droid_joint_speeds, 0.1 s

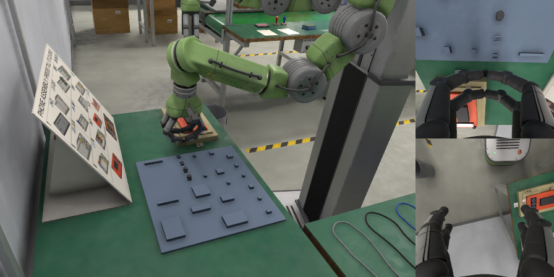R joints 6 -23 95 45 107 162 11, 472 -241 213, 0 0 -100, 0 100 0, 126, tips 18 -74 147, 18 74 147, -18 74 147, -18 -74 147. L joints 1 6 22 81 136 136 -36, 520 174 42, 3 -12 -99, 97 24 1, 5, tips 18 11 131, 18 -10 131, -18 -6 130, -18 7 130. Torso joints 747. Camera 558 938 537, -12 -83 -54, -99 12 5

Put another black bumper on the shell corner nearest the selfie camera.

[0.00, 0.00, 0.00, 0.00, 0.00, 0.00, 0.00, 0.00, 0.000, 0.000, 0.000, 0.000, 0.000, 0.000, 0.000, 0.000, 0.000, 0.000, 0.000, 0.000, -0.50, -0.06, 0.03, 0.13, -0.08, 0.08, 0.44, 1.00, 0.000, 0.000, 0.000, 0.000, 0.000, 0.000, 0.000, 0.000, 0.000, 0.000, 0.000, 0.000, 0.000]
